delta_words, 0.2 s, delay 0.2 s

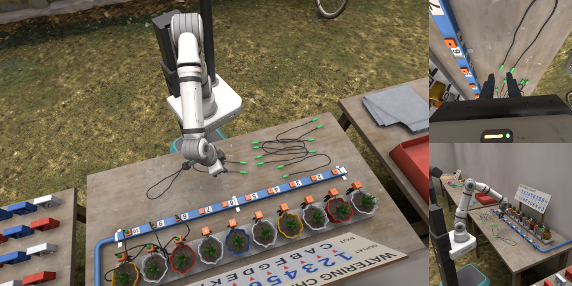R -5 833 397, 38 91 14, -34 0 94, 24. Base. Camera 969, -4 85 52, 100 5 0

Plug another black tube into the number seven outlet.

R right 71 down 59 away 29 tipaway 3 cw 18 tipright 16 B500500500
